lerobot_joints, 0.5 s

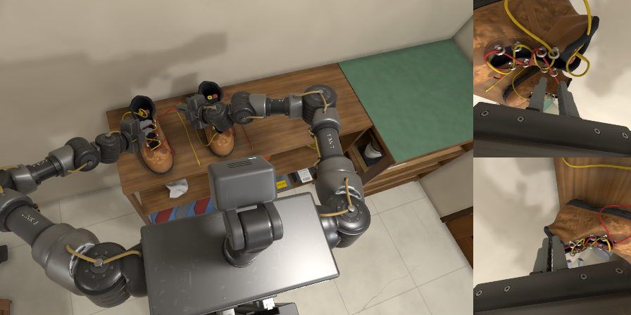R joints 79 20 -100 99 -19 -37 30, 630 39 224, 63 56 -54, -61 -8 -79, 4. L joints 75 50 -104 111 -8 -22 11, 593 164 191, 61 -58 -54, 60 -12 79, 21. Torso joints 840. Base. Camera -26 91 1196, 39 -19 -90, -24 -97 10
{"right_j1.pos": 79.3, "right_j2.pos": 20.2, "right_j3.pos": -100.4, "right_j4.pos": 98.6, "right_j5.pos": -19.5, "right_j6.pos": -36.7, "right_j7.pos": 30.2, "right_grip.pos": 4, "left_j1.pos": 74.7, "left_j2.pos": 50.1, "left_j3.pos": -103.7, "left_j4.pos": 110.7, "left_j5.pos": -8.1, "left_j6.pos": -22.1, "left_j7.pos": 11.3, "left_grip.pos": 19, "t1.pos": 840.4, "forward.pos": 0.0, "left.pos": 0.0, "turn_left.pos": 0.0}

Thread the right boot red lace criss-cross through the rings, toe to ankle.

{"right_j1.pos": 80.9, "right_j2.pos": 21.2, "right_j3.pos": -100.1, "right_j4.pos": 100.0, "right_j5.pos": -21.1, "right_j6.pos": -35.9, "right_j7.pos": 31.8, "right_grip.pos": 0, "left_j1.pos": 75.0, "left_j2.pos": 50.8, "left_j3.pos": -103.7, "left_j4.pos": 112.1, "left_j5.pos": -8.5, "left_j6.pos": -22.6, "left_j7.pos": 11.5, "left_grip.pos": 19, "t1.pos": 839.5, "forward.pos": 0.0, "left.pos": 0.0, "turn_left.pos": 0.0}
